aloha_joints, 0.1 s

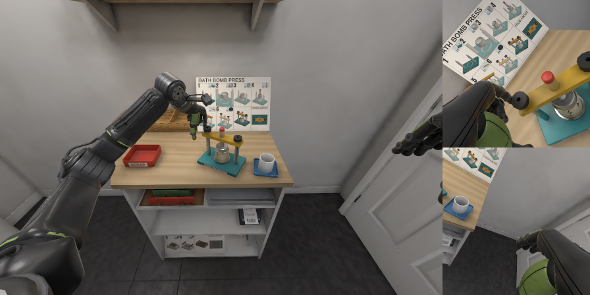R joints 119 61 -73 121 -88 101 -120, 391 -232 303, 0 0 -100, 100 0 0, 96, tips 15 -12 123, 21 106 124, 4 106 125, -13 107 122, -28 104 102. L joints 73 43 -45 87 56 -88 25, 601 275 163, 0 0 -100, -100 9 0, 48, tips 15 -7 125, 13 -96 124, 6 -44 74, -10 -40 66, -22 -39 60. Torso joints 360. Camera 108 26 493, 76 24 -60, 30 -95 0
[1.275, 0.752, -0.784, 1.521, 0.982, -1.542, 0.432, 0.50, 0.015, -0.007, 0.125, 0.013, -0.096, 0.124, 0.006, -0.044, 0.074, -0.010, -0.040, 0.066, -0.022, -0.039, 0.060, 2.084, 1.058, -1.272, 2.110, -1.534, 1.757, -2.096, 1.00, 0.015, -0.012, 0.123, 0.021, 0.106, 0.124, 0.004, 0.106, 0.125, -0.013, 0.107, 0.122, -0.028, 0.104, 0.102, 0.360]

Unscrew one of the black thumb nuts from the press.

[1.249, 0.781, -0.774, 1.633, 0.992, -1.581, 0.500, 0.44, 0.015, -0.007, 0.125, 0.014, -0.084, 0.125, 0.006, -0.044, 0.075, -0.010, -0.040, 0.066, -0.022, -0.039, 0.060, 2.082, 1.061, -1.273, 2.109, -1.535, 1.756, -2.099, 1.00, 0.015, -0.012, 0.123, 0.021, 0.106, 0.124, 0.004, 0.106, 0.125, -0.013, 0.107, 0.122, -0.028, 0.104, 0.102, 0.359]
